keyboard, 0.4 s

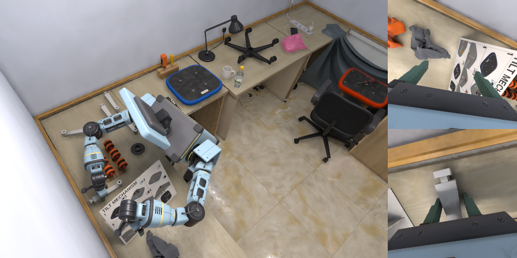R -468 1562 610, -12 99 -12, -66 1 75, 49. L -199 1282 364, 0 100 0, -73 0 68, 110. Base. Camera 2333, 6 80 60, 100 -7 0

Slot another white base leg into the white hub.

R> f1 x40
